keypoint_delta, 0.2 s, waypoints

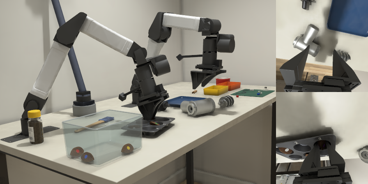R 27 286 1131, 29 95 -15, 46 1 89, 22. L 247 192 1319, -5 100 3, 62 1 78, 75. Camera 301, -1 16 99, 100 5 0

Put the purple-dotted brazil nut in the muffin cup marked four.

R500500500502500504498500496
